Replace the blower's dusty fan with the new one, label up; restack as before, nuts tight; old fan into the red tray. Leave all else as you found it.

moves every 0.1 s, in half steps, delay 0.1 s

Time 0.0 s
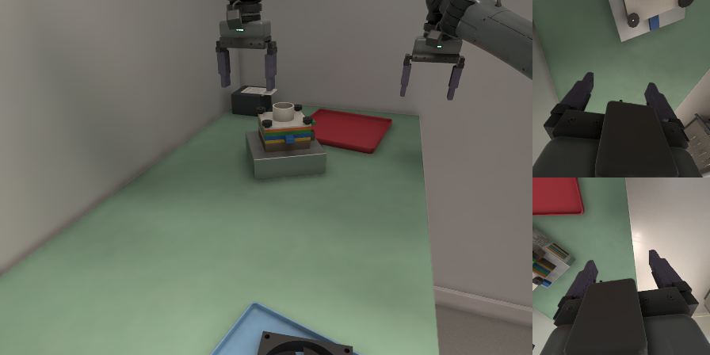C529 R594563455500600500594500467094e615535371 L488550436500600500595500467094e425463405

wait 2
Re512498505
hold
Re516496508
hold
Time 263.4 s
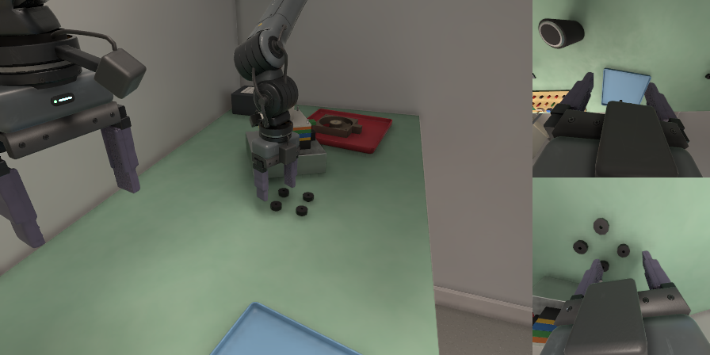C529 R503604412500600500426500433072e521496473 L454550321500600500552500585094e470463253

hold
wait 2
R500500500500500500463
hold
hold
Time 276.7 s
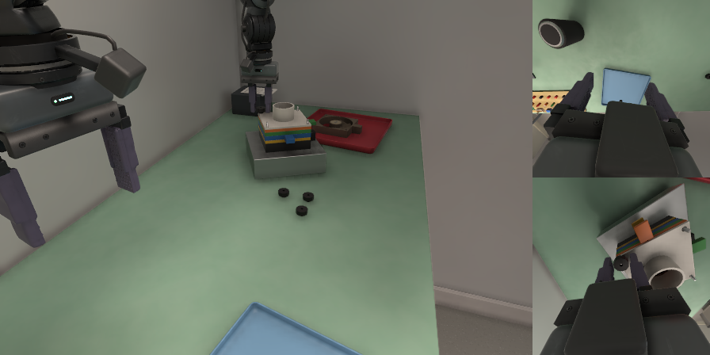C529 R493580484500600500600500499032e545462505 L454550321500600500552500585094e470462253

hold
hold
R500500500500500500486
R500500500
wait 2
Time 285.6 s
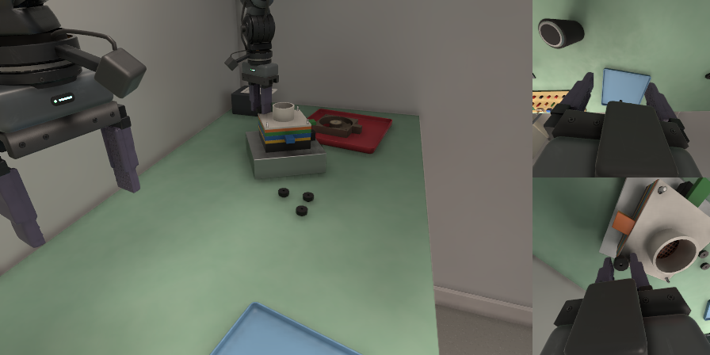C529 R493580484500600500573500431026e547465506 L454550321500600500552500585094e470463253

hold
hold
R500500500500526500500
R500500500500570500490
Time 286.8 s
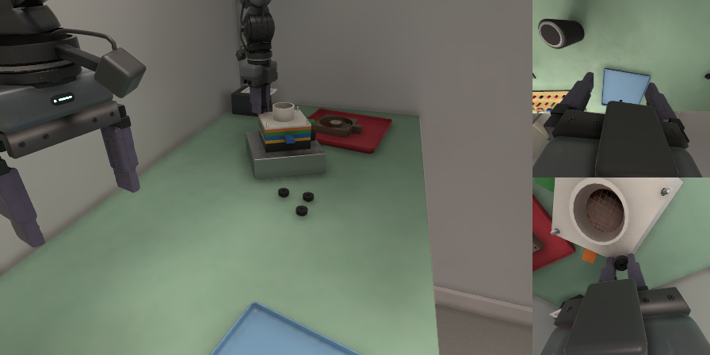C529 R493580484500600500420500440024e553476506 L454550321500600500552500585094e470463253

R500498498500612500500
R500498498500612500500e510514500
R500498498500612500500
R500498498500610500500
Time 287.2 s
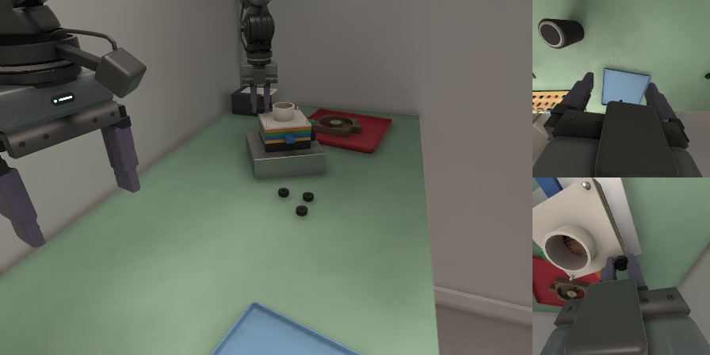C529 R493580484500600500405500532024e555480506 L454550321500600500552500585094e470462253

R500498498500610500500
R500498498500612500500e506512499
R500498498500612500500
R500498498500612500500
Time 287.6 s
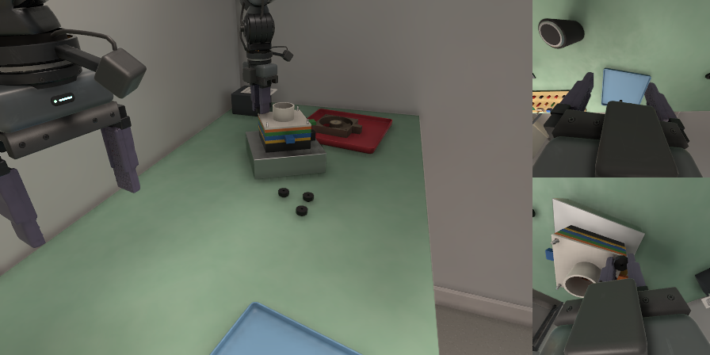C529 R493580484500600500453500588024e557484506 L454550321500600500552500585094e470463253

R500498498500610500500
R500498498500610500500e500498500
R500498498500612500500
R500498498500612500500e502504500
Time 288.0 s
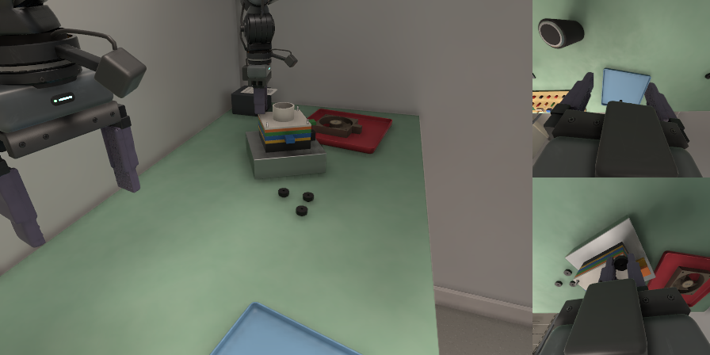C529 R493580484500600500536500593024e558486505 L454550321500600500552500585094e470462253

R500498500500586500500
R500498500500540500500
hold
hold
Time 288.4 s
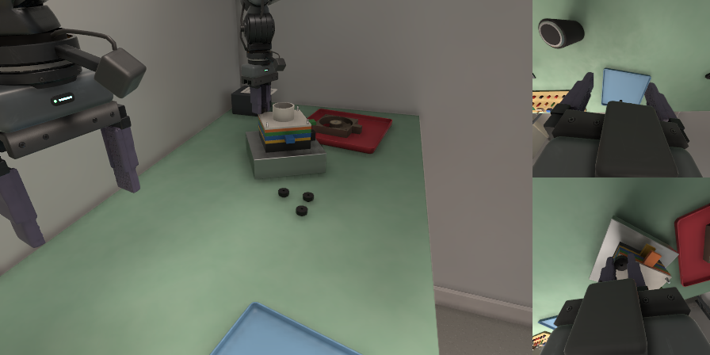C529 R493580484500600500569500573024e558486505 L454550321500600500552500585094e470463253

hold
hold
hold
R500496500
hold
hold
R500496500500500500510
R500496500500500500508
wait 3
R500500500
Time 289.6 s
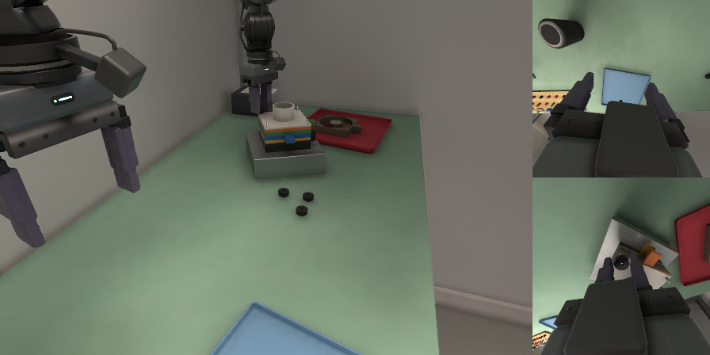C529 R493580484500600500569500573032e558486505 L454550321500600500552500585094e470463253

R500500500500474500500
R500500500500428500500
R500500500500398500500
R500500500500390500500
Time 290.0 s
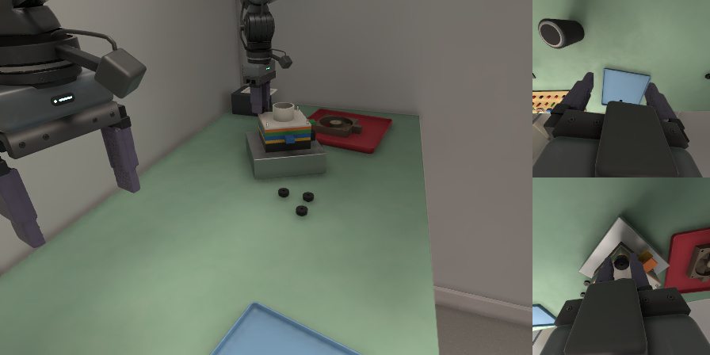C529 R493580484500600500529500596032e558485505 L454550321500600500552500585094e470463253

R500500500500390500500e491480504
R500500500500388500500
R500500500500388502500
R500500500500388500500
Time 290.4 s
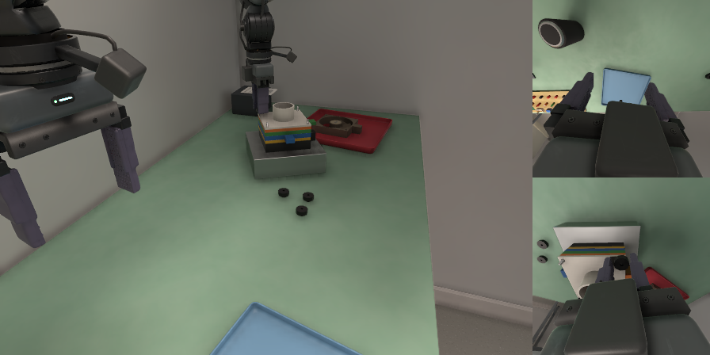C529 R493580484500600500446500584032e556481506 L454550321500600500552500585094e471463253

R500500500500390500500e490478502
R498500500500390500500
R500500500500388500500
R502500500500388500500
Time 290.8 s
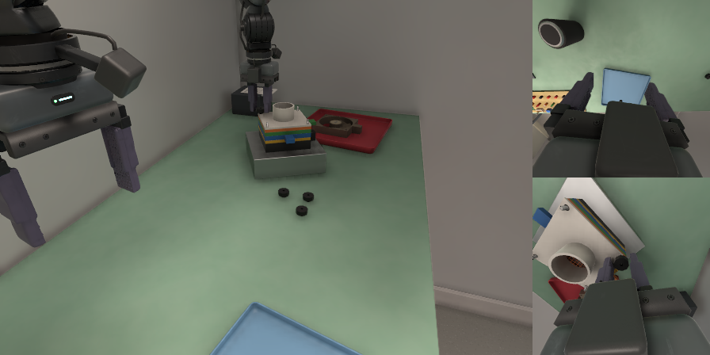C529 R493580484500600500401500515032e554477506 L454550321500600500552500585094e470463253

R500498500500390502500e490476502
R500500500500390502500
R500500500500388500500
R500500500500388500500
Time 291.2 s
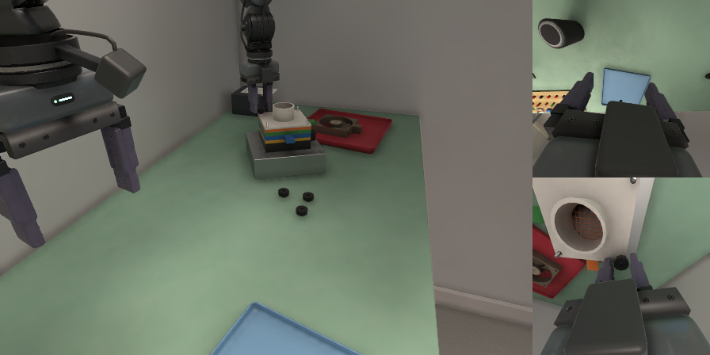C529 R493580484500600500424500435032e552472507 L454550321500600500552500585094e471463253

R498500500500388500500e485476497
R500500500500390500500
R500498500500390500500
R502500500500388500500
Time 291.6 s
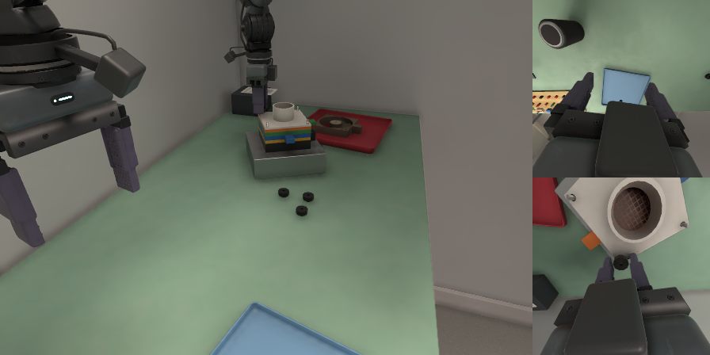C529 R493580484500600500510500401032e549467506 L454550321500600500552500585094e470462253

R500500500500388500500
R500500500500388500500e496488499
R500500500500414500500
R500500500500460500500
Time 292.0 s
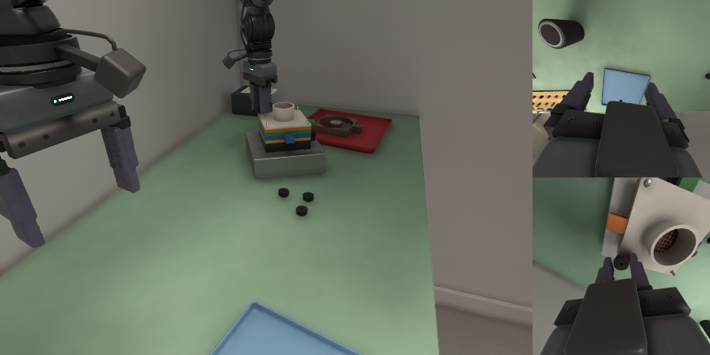C529 R493580484500600500570500429032e547465506 L454550321500600500552500585094e470463253

hold
hold
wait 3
R500502500
hold
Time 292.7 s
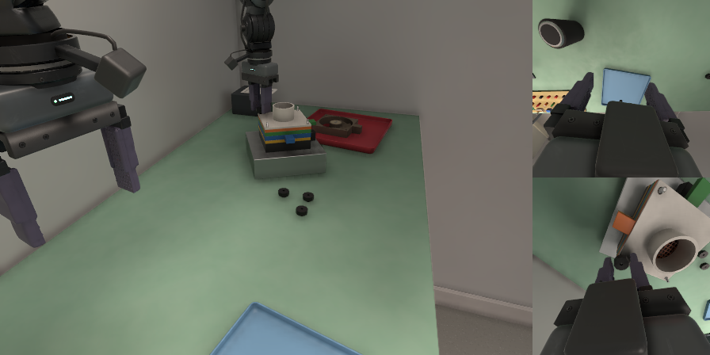C529 R493580484500600500573500432032e547464505 L454550321500600500552500585094e470463253

hold
hold
R500500500500500500468
hold
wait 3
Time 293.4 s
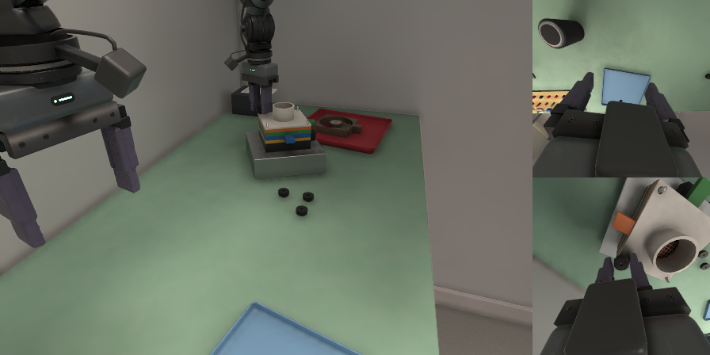C529 R493580484500600500573500432024e547464505 L454550321500600500552500585094e470463253

hold
R502500500500526500500
R502500500500574500500
R500500500500606500500
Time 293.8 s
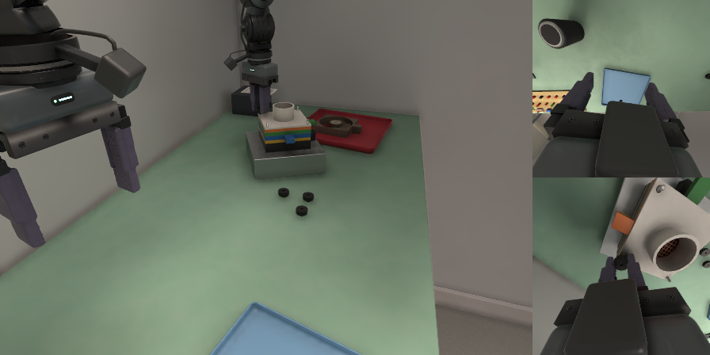C529 R493580484500600500561500421024e548466506 L454550321500600500552500585094e470463253

R502500500500616500500
R502500500500618500500
R502500500500618500500e511518502
R501500498500618500500
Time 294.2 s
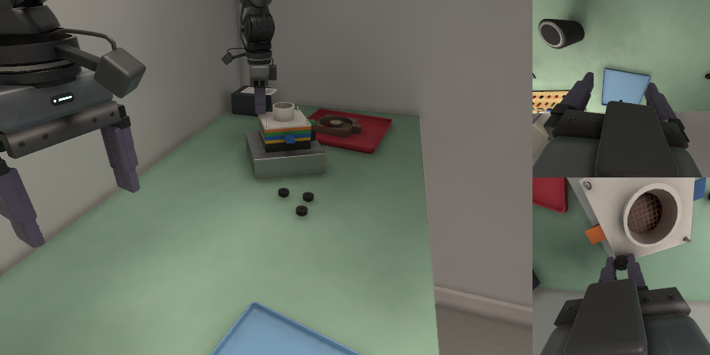C529 R493580484500600500477500403024e551472506 L454550321500600500552500585094e470463253

R501500498500616500500
R501500498500616500500
R501502498500618500500
R501502498500618500500e508518498
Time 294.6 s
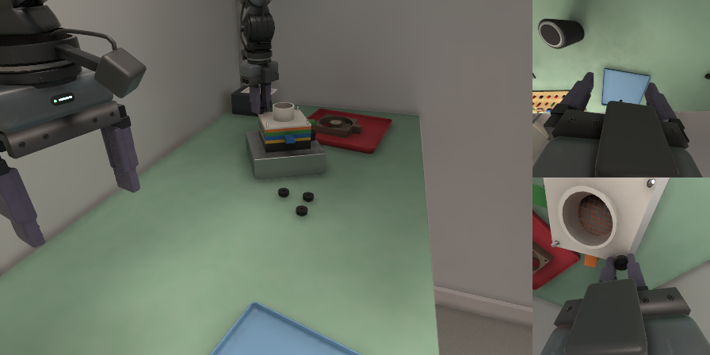C529 R493580484500600500410500457024e554477506 L454550321500600500552500585094e470463253

R501504498500616500500
R500506498500616500500
R500506498500616500500
R500508498500612500500
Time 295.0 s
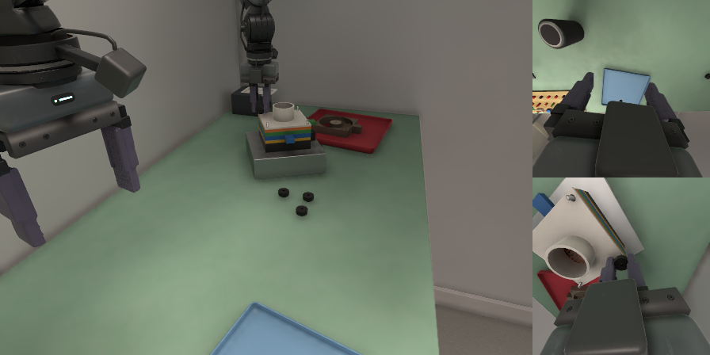C529 R493580484500600500410500544024e556481506 L454550321500600500552500585094e470462253

R500508498500602500500e505516497
R500508498500590500500e503512497
R500508498500582500500e503514497
R500508498500578500500
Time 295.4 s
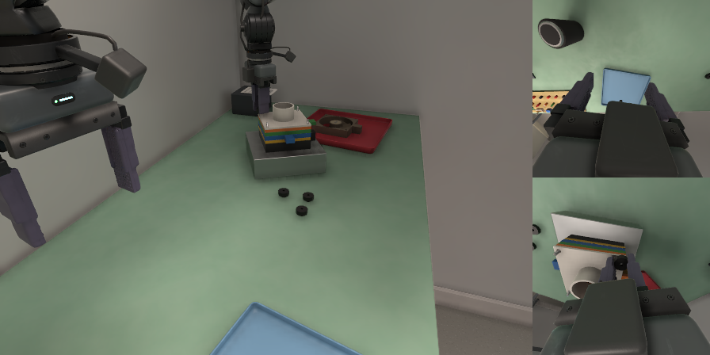C529 R493580484500600500470500596024e557484506 L454551321500600500552500585094e470463253

R500508498500572500500
R500508498500566500500
R500508498500562500500
R500508498500554500500e500504498
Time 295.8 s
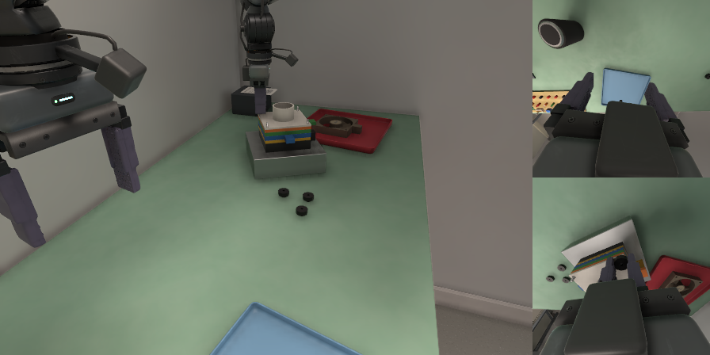C529 R493580484500600500521500598024e558487505 L454551321500600500552500585094e470463253

R500508500500544500500e496492501
R500506500500530500500e497488503
R500502500500514500500
R500500500
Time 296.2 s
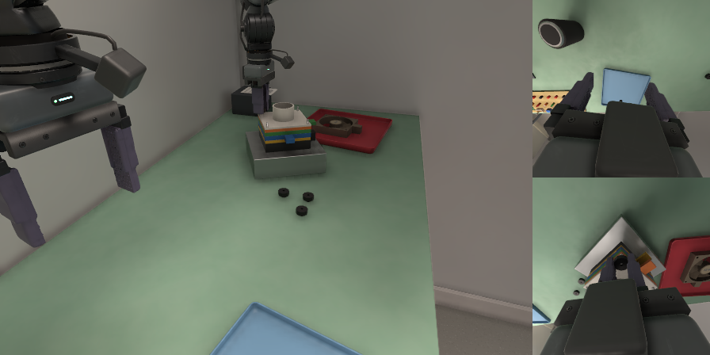C529 R493580484500600500542500591024e557485505 L454551321500600500552500585094e470463253

hold
hold
R500500500500500500512
hold
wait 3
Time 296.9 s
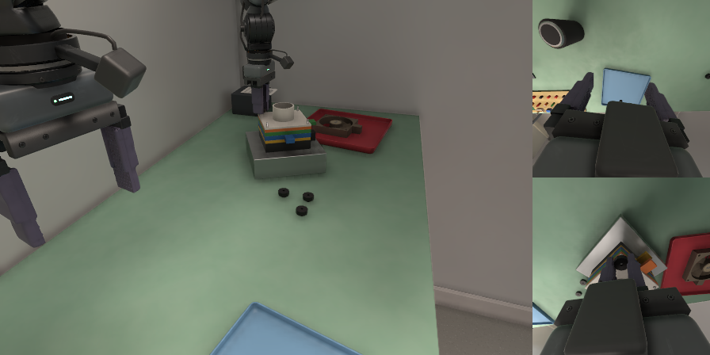C529 R493580484500600500542500591034e557485505 L454550321500600500552500585094e470463253

hold
hold
hold
R500484500
R499468496500496500500e500476508
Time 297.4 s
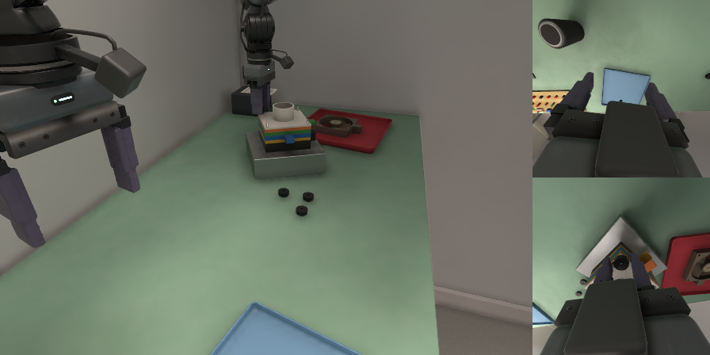C529 R493580484500600500542500591036e558484506 L454550321500600500552500585094e470463253

R503456477500466500500e491448513
R511450452500436500500e486440512
R518462430500418500500e476446504
R524480412500410500500e470470495
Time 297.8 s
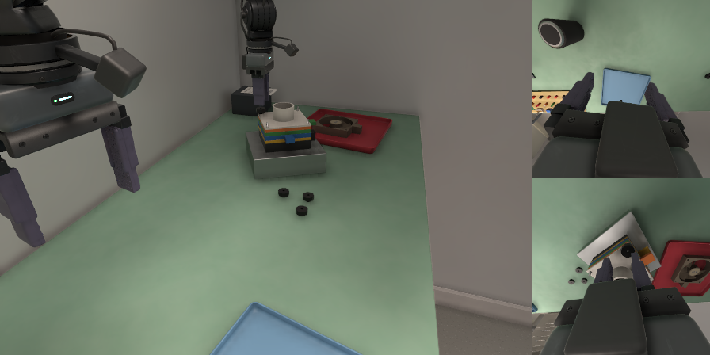C529 R495570475500600500501500600036e554473507 L454550321500600500552500585094e470463253

R524492404500408500500e464490488
R524500402500408498500
R522512404500408498500
R521528407500408500500
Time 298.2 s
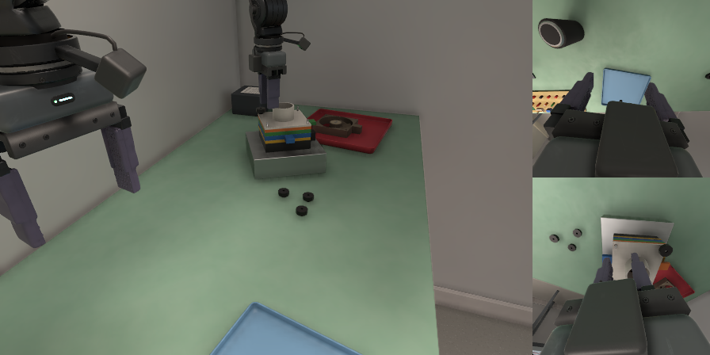C529 R500569456500600500442500582036e545473504 L454550321500600500552500585094e470463253

R521544415500408500500e446526466
R519558424500408500500e450530465
R516572437498408500500e464548461
R514582447500410500500
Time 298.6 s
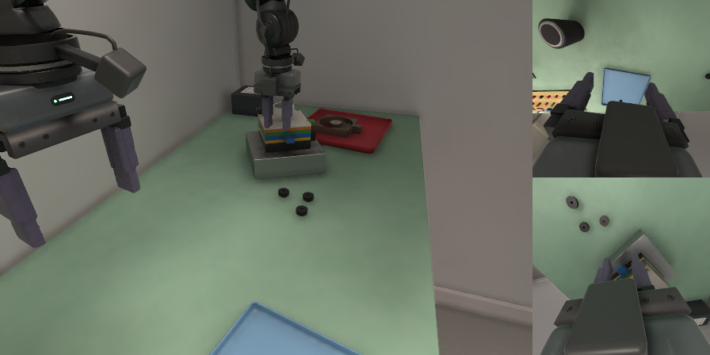C529 R505580438500600500403500524036e535481495 L454550321500600500552500585094e470462253

R512584456500412500500
R508580463500418500500
R506564474500434500500
R504546483500452500500
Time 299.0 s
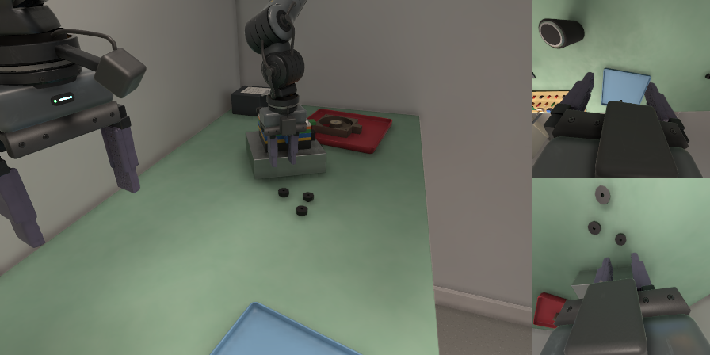C529 R507598428500600500408500460036e529490487 L454550321500600500552500585094e470462253

R502530489498468500500
R502516493498482500500
R501506498500492500500
hold
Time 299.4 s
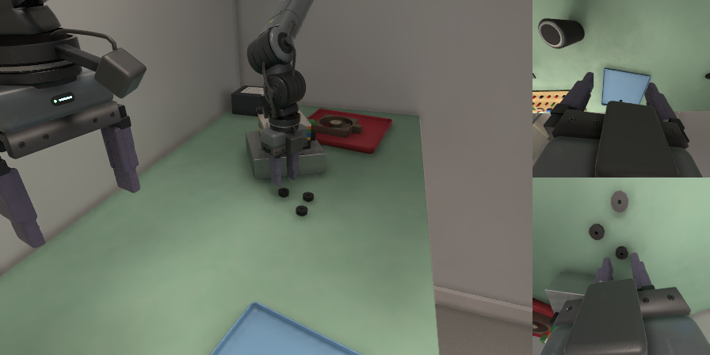C529 R508604426500600500419500442036e528492484 L454550321500600500552500585094e470462253

R500500500
hold
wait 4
R498514500
R498528500
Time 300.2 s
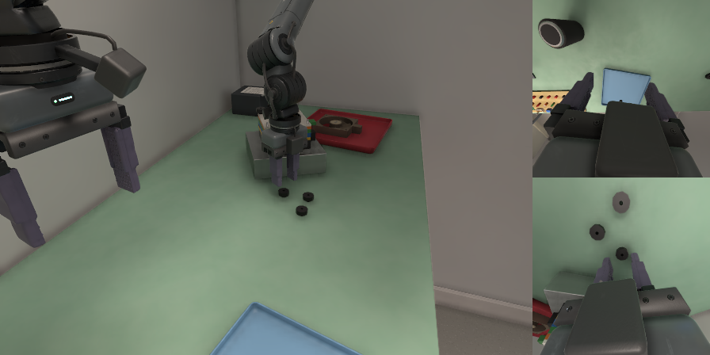C529 R508604426500600500419500442036e528493484 L454550321500600500552500585094e470463253

R498534499
R498532500500500502500e497514488
R500526500
R500516500
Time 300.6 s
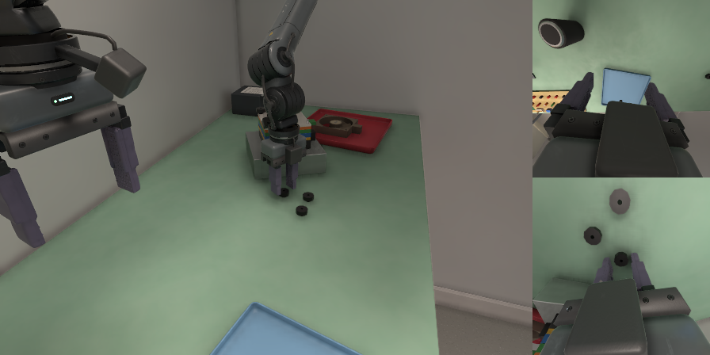C529 R507612426500600500419500441036e528496482 L454550321500600500552500585094e470463253

R500508500
hold
hold
hold
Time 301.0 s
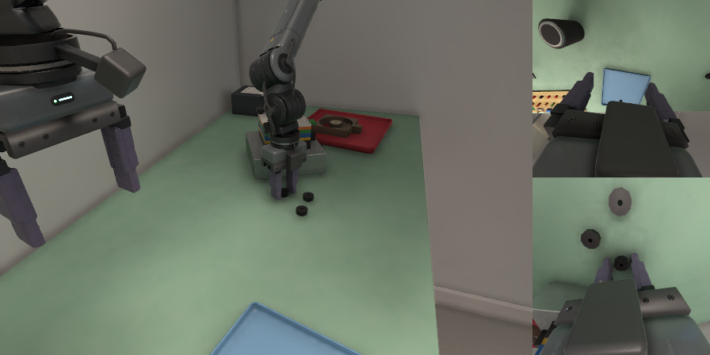C529 R507613426499600500419500441036e528497481 L454550321500600500552500585094e470463253

R498500500500500500464
hold
hold
hold
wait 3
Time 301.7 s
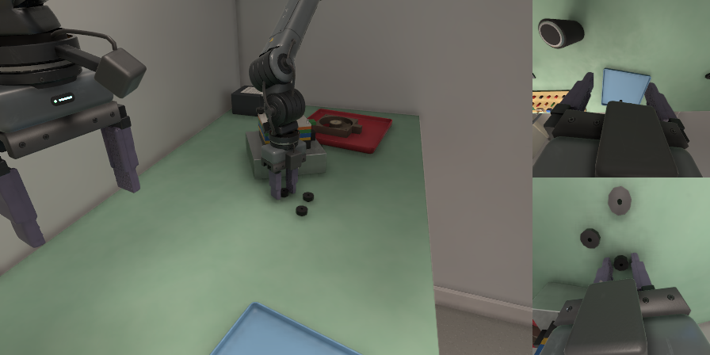C529 R507613426499600500419500441033e528497481 L454550321500600500552500585094e470463253

hold
hold
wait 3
R500494500
R500484502500496500500
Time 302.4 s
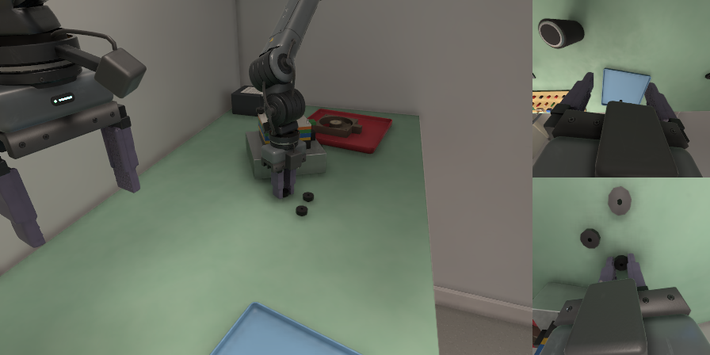C529 R507613426500600500419500441024e528496481 L454550321500600500552500585094e470463253

R502462510500474500500
R505438519500450500500
R507422539500430500500e511436545
R511414555500416498500e523424554
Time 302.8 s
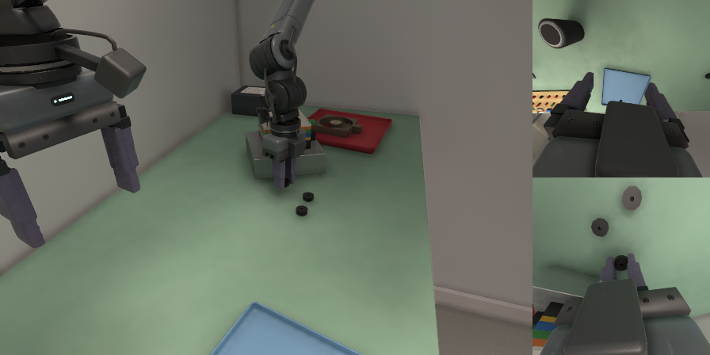C529 R508603429499600500438499422024e528486488 L454550321500600500552500585094e471463253

R515412564500412498500e534420554
R514414567502412500500e549428556
R514418569500412500500
R515422572500412500500e572436551
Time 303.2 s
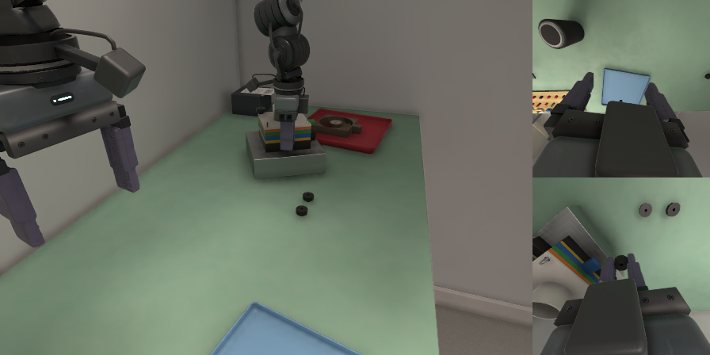C529 R511583444499600500500500400024e538468500 L454551321500600500552500585094e471463253

R517428580500412500500e583442546
R519440586501412498500 Le498498500
R521454594501410498500
R518468601500410500500
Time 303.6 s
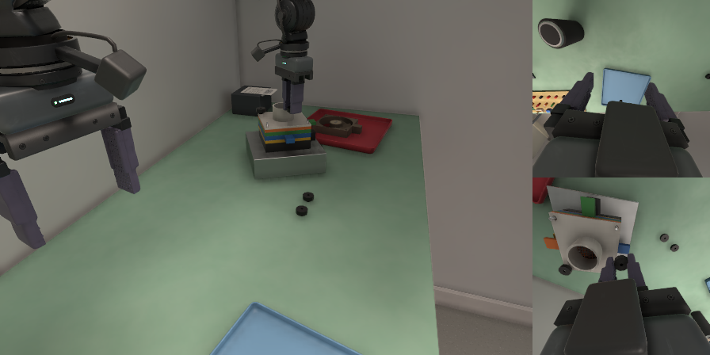C529 R515567465500600500569500428024e556455509 L454550321500600500552500585094e471462253

R523490604500412500500e596498522
R520502598500416500500e591526517
R516518576500432500500e558526509
R511526553502448500500
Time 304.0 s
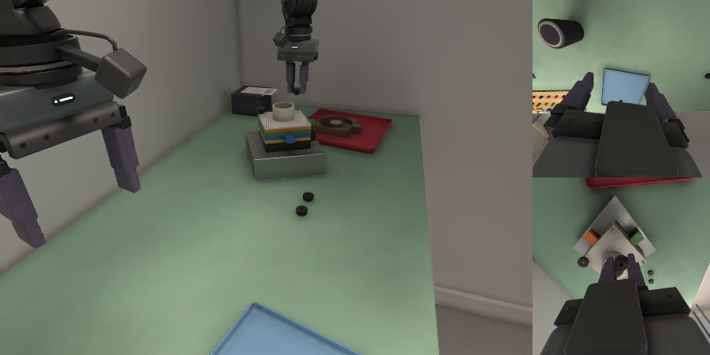C529 R519566484500600499597500475024e574457513 L454550321500600500552500585094e470462253

R507524527502468500500
R500518508500486502500
R500510502
R500504500500498500500
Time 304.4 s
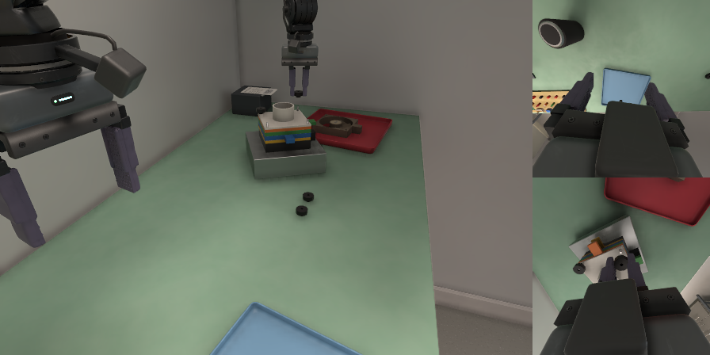C529 R520571489500600500600500495024e575458513 L454550321500600500552500585094e470463253

hold
hold
hold
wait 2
R500512500
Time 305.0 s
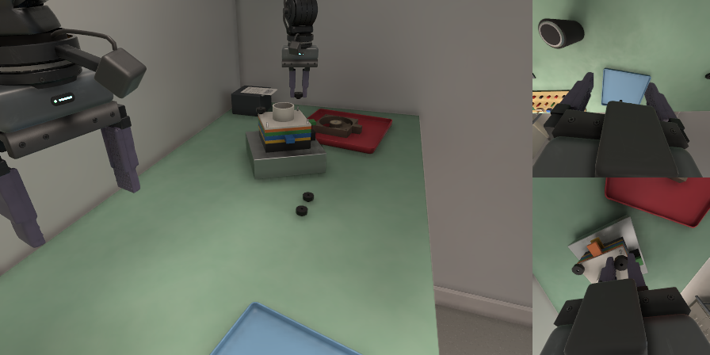C529 R520571489500600500600500496024e575458513 L454550321500600500552500585094e470463253

R500526500
R500528500
R500522500
R500516500
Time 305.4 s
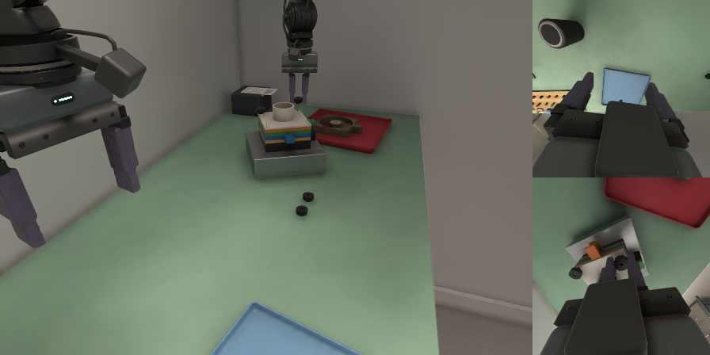C529 R519576489500600500600500496024e573461513 L454550321500600500552500585094e470463253

R500512500
R500508500
hold
hold
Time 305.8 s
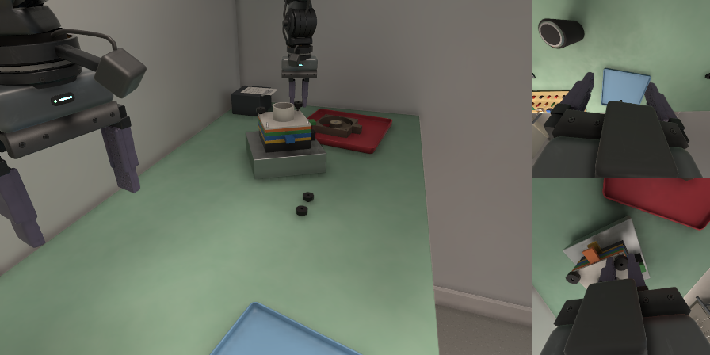C529 R519579489500600500600500496024e572462513 L454550321500600500552500585094e470463253

hold
R500506500
R498512500500508500500
R500508500500548500500
R500502500500588500500
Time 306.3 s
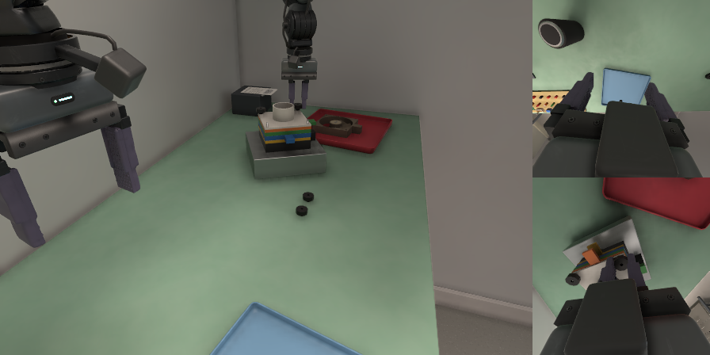C529 R519580489500600500598500480024e572463513 L454550321500600500552500585094e470463253

R500502500500606500500
R500502500500610500500e504510499
R500502500500612500500
R500502500500612500500
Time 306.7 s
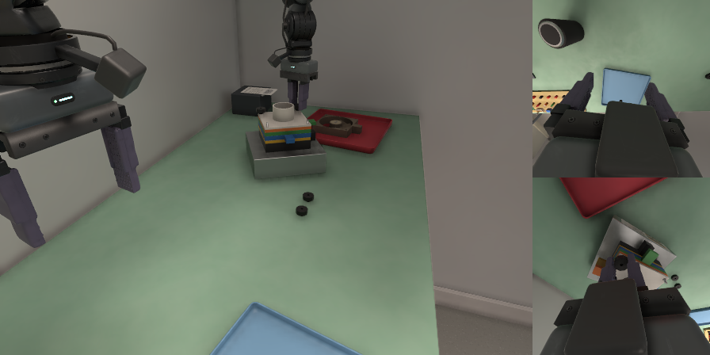C529 R519580489500600500561500421024e574466513 L454550321500600500552500585094e470463253

R500502500500610500500
R502502500500610500500
R502502500500612500500e506510499
R502502500500612500500
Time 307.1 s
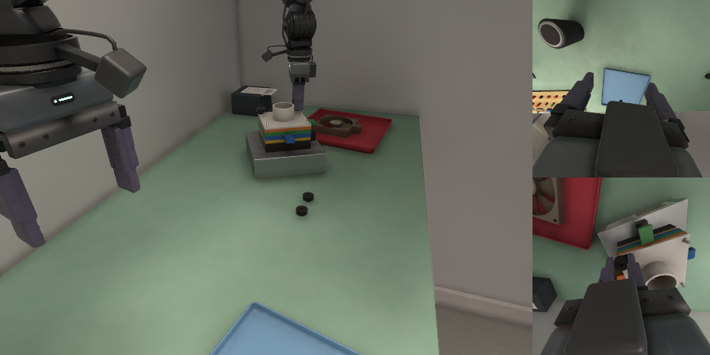C529 R519580489500600500481500402024e576469513 L454550321500600500552500585094e470462253

R500502500500610500500
R500502500500610500500
R500502500500610500500e506506501
R500502500500608500500
